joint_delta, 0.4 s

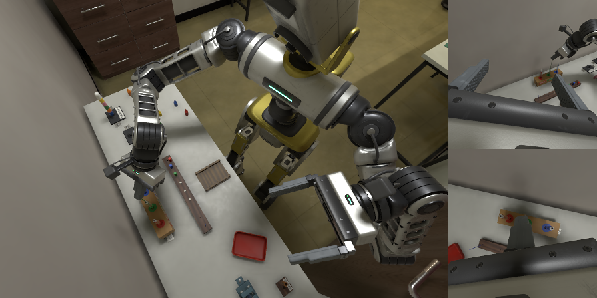R joints 62 35 -55 106 -134 90 45, 539 -132 1014, 54 10 -84, 18 -98 0, 0. L joints 41 48 10 143 -103 86 5, 383 189 1244, 77 -56 -31, -64 -71 -30, 110. Torso joints 442. Base. Camera 499 133 1634, -34 -27 -90, -67 74 3

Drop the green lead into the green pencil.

R439511473497441429510500 B500500500
